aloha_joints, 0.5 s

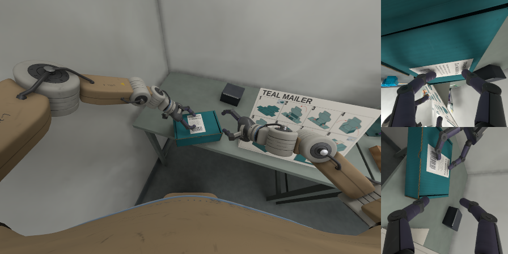R joints 15 39 -31 130 -40 -52 78, 423 -151 158, 70 42 -57, 58 13 81, 61, tips 0 -39 146, 0 39 146. L joints 86 9 -124 67 -15 22 -18, 477 -17 93, 7 -67 -74, 100 1 8, 51, tips 0 43 147, 0 -24 144. Torso joints 596. Base. Head 0 55. Camera 89 -1 605, 57 0 -82, 0 -100 0
[1.507, 0.159, -2.157, 1.170, -0.255, 0.377, -0.313, 0.40, 0.000, 0.043, 0.147, 0.000, -0.024, 0.144, 0.258, 0.682, -0.535, 2.267, -0.700, -0.900, 1.367, 0.49, 0.000, -0.039, 0.146, 0.000, 0.039, 0.146, 0.596, 0.000, 0.000, 0.000, -0.001, 0.961]

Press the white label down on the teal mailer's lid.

[1.528, 0.168, -2.143, 1.215, -0.275, 0.353, -0.293, 0.65, 0.000, 0.040, 0.146, 0.000, -0.059, 0.146, 0.258, 0.682, -0.535, 2.268, -0.701, -0.900, 1.369, 0.49, 0.000, -0.039, 0.146, 0.000, 0.039, 0.146, 0.596, 0.000, 0.000, 0.000, -0.001, 0.961]
